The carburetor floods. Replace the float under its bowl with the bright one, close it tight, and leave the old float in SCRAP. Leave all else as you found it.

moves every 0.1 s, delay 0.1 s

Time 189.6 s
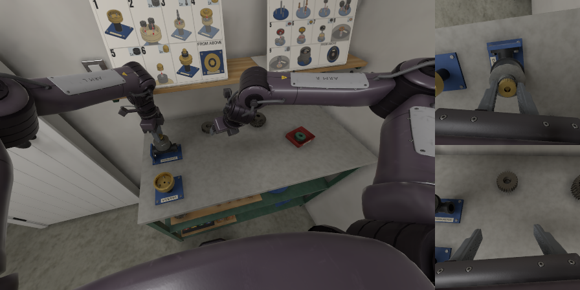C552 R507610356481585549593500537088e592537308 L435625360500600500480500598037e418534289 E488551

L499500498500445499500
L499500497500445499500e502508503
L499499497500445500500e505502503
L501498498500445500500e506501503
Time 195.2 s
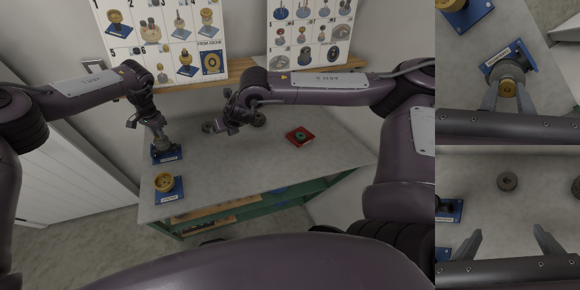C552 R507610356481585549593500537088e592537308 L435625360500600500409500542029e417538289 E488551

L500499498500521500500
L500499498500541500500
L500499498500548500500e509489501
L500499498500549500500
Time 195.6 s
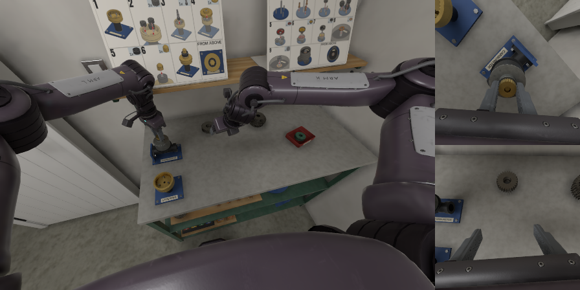C552 R507610356481585549593500537088e592537308 L435625360500600500426500567029e417536289 E488551

L500499498500549500500
L500499498500546500510e505498501
L500499498500532500509
hold
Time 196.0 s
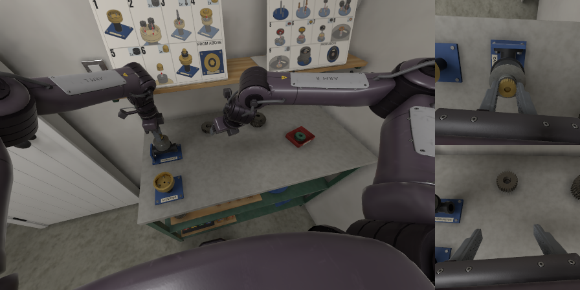C552 R507610356481585549593500537088e592537308 L435626360500600500488500599029e419532289 E488551

L500499498500490500500
L499499498500470500500
L499500498500460500500
L499500498500459500500
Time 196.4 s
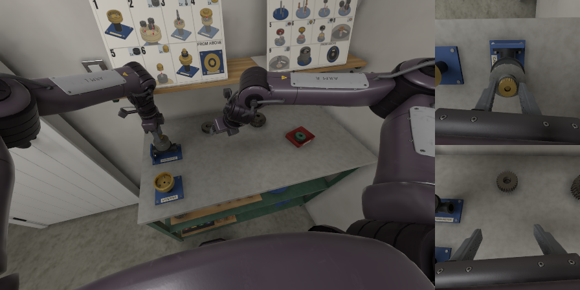C552 R507610356481585549593500537088e592537308 L435625360500600500478500598038e419533289 E488551

L500499498500459500500
L500499498500459500500
L500499498500459500500e503505502
L500500498500461500478
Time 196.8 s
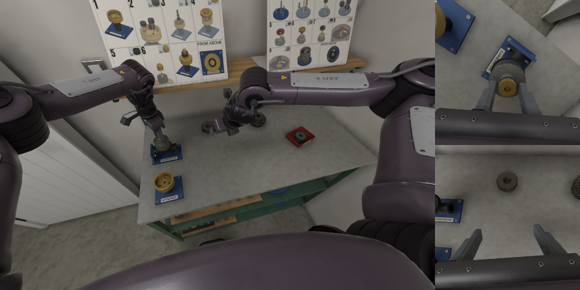C552 R507610356481585549593500537088e592537308 L435625360500600500425500566038e417538289 E488551

L500499498501473500500
L499500498500489500500
L499499498500512500500e506498502
L500500498500532500500
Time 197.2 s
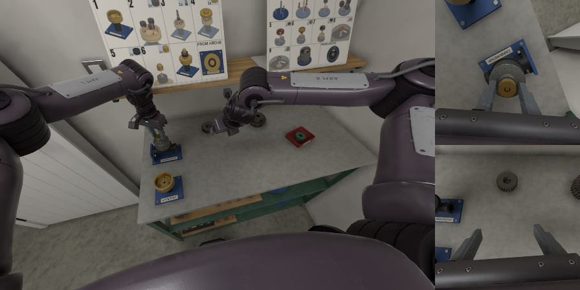C552 R507610356481585549593500537088e592537308 L435625360500600500405500531038e416539289 E488551

L500499498500540500500
L499499498500542500500
L500499498500542500500e508491501
L500499498500542500500
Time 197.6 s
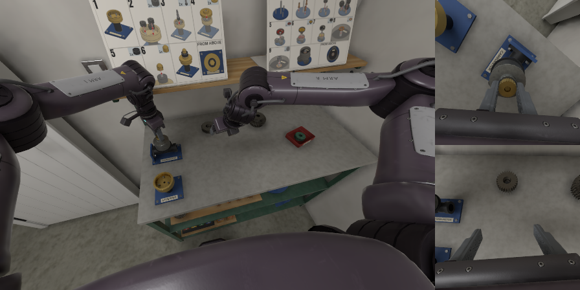C552 R507610356481585549593500537088e592537308 L435625360500600499434500575029e418536289 E488551

L500499498500543500500
L500499498500540499500e504500501
L499499498500528499500
L499499498500516500500
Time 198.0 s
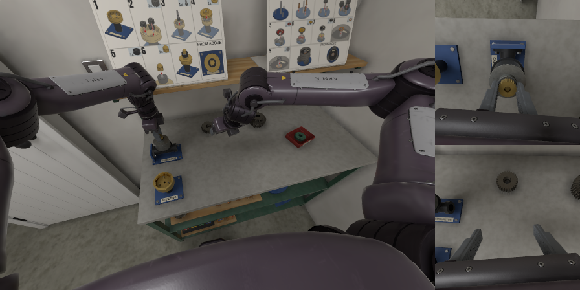C552 R507610356481585549593500537088e592537308 L435626360500600500489500599029e419532289 E488551

hold
hold
L500499498500501500517
hold
hold
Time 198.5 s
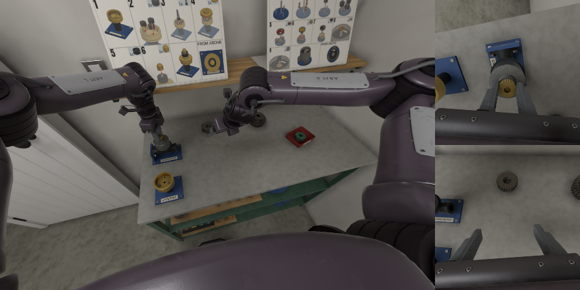C552 R507610356481585549593500537088e592537308 L435625360500600500502500600029e419532289 E488551

hold
hold
L500500498
L500498498
L500490498
